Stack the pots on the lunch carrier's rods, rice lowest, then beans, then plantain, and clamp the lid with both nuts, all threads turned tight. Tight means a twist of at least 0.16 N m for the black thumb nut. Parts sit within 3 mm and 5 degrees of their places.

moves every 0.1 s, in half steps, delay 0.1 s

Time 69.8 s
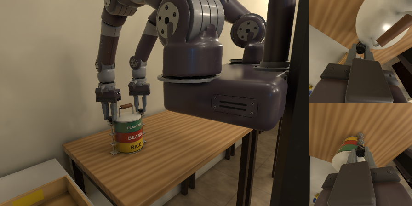C516 R480574472500600500590500457027e518461452 L450574446501600500580499440027e475464408

R502500496500610500500 L501500497499610503500
R502500496500610500500 L501500497501610502500
R501500497500610500500 L501500497501610502500
R501500497500606500500 L501500497501606502500
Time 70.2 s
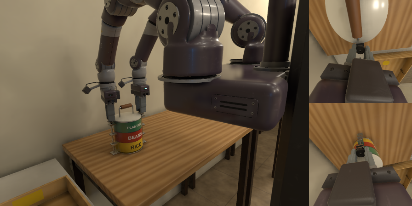C516 R480574472500600500539500408027e518461452 L450574446501600499520499402027e475465408

R501500497500594500500 L501500497501594502500
R501500497500574500510 L501500497501572502510
R501500497500514500509 L501498497501514502509
R501498497500452500500 L502498499503454501500
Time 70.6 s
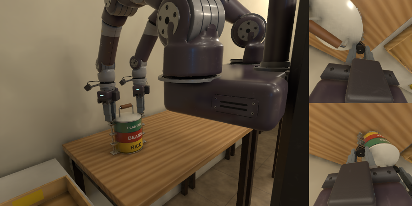C516 R480574472500600499483500401036e518462452 L449574446500600499464499407037e475465408

R502496499500414500500 L502498499503414501500
R502498499500398500500 L502498499500396500500
R502498499500390500500 L502498499500392500500
R502498499500390500500 L502498499502390499500
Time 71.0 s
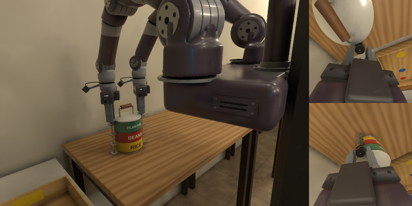C516 R480574472501600500544499410036e518462452 L449574446500600500525500403036e475464408

R502498499500390500500 L502498499502390499500
R502498499500390500500 L502498499500390500500
R502498499500390500500 L502498499500390500500
R502498499500392500500 L501498497502392499500
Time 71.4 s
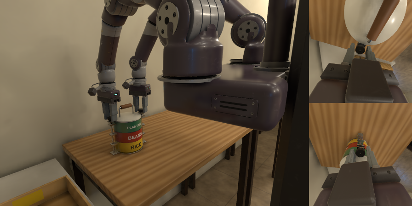C516 R480574472501600500596499472036e518461452 L450574446500600500589500454036e476464408

R502498499500392500500 L501498497502392499500
R501498497500390500500 L502498499499390498500
R501498497500390500500 L502498499499390498500
R502498499500390500500 L502498499500390500500
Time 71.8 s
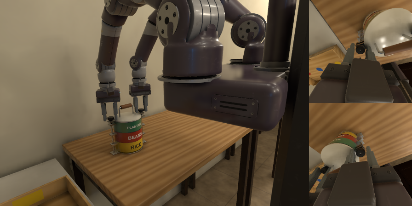C516 R480574472500600500586500552036e518461452 L449574446500600499594500534036e475465408

R502498499500390500500 L503498498502390499500
R503498498500390500500 L503498498502390499500
R503500498500390500500 L501498497500390500500
R502500499502390499500 L501498497500390500500
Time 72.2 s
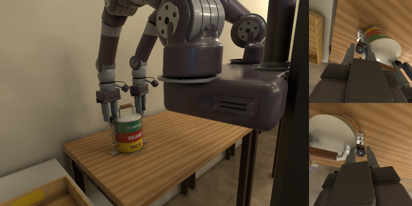C516 R480574472500600500509500600036e518461452 L449574446500600499528501596036e475464408

R502498499502392499500 L502498499502392499500
R501498497500392500500 L502498499502392499500
R501498497500390500500 L502498499500390500500
R502498499500390500500 L502498499500390500500
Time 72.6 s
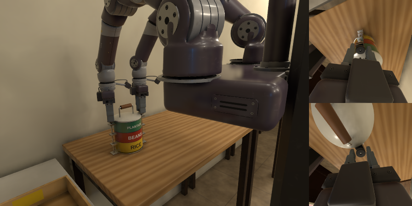C516 R480574472500600500433500574036e518461452 L449574446500600500449501586036e475464408

R502498499500390500500 L502500499500390500500
R502498499500390500500 L501500497500390500500
R502498499502392499500 L502498499502392499500
R502498499502394499500 L502496499503394501500
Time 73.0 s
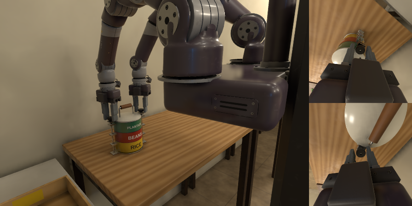C516 R480574472500600500400500500036e518461452 L449574446501600500402501520036e475465408

R501498497500404500500 L502498496500404500500
R502498499498422501500 L503498498500422500500
R502498499500456500500 L502498499500454500500
R502498499501486502500
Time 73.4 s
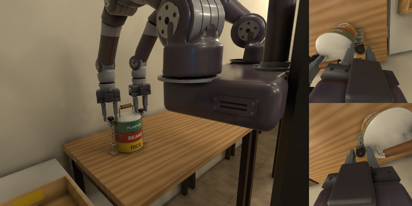C516 R480574472500600500414500448036e518462452 L450574446500600500406500466036e475464408

hold
R503498498500500500500
R503498498500506500464 L502498499500506500464
R502498499500532500500 L502498499500532500500
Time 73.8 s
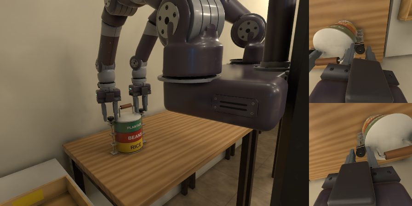C516 R480574472500600500415500447031e518461452 L449574446500600500406500465026e475464408

R502498499500562500500 L502498499501564502500
R502498499500588500500 L502498499501588502500
R502498499500604500500 L502498499500602500500
R502498499500608500500 L502498499498608501500
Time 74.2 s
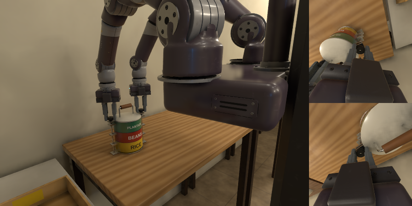C516 R480574472500600500400500495027e518461452 L449574446501600500401501515026e475464408

R502498499500610500500 L502498499499610503500
R502498499500610500500 L502498499501610502500
R503500498501610502500 L502498499500610500500
R503500498501610502500 L503498498501610502500
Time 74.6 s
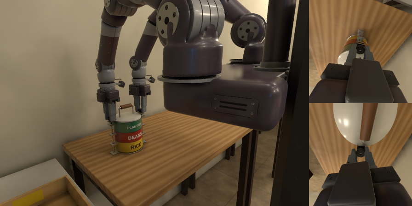C516 R480574472500600500429500570027e518461452 L449574446501600500444501583026e475465408

R503500498500610500500 L503498498501610502500
R503500498500610500500 L503498498499610503500
R503500498501608502500 L503498498501610502500
R503500498501610502500 L503498498500610500500
